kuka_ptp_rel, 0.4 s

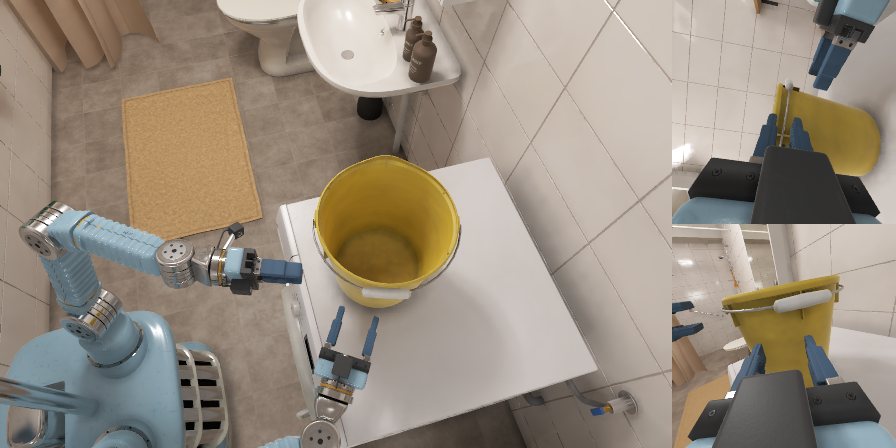R joints -2 30 5 60 71 50 -91, 703 -78 183, 54 84 8, 84 -54 0, 57. L joints -30 9 6 87 -88 17 -20, 608 19 246, 94 -34 -1, 0 1 -100, 22. Torso joints 236. Camera 601 -293 1051, 12 44 -89, 96 -26 0

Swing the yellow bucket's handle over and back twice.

R: PTP_REL {A1 -3.54, A2 5.47, A3 -0.54, A4 -7.73, A5 -2.69, A6 -1.93, A7 3.88}
L: PTP_REL {A1 2.37, A2 2.87, A3 -0.14, A4 -4.19, A5 5.55, A6 -2.43, A7 -5.77}
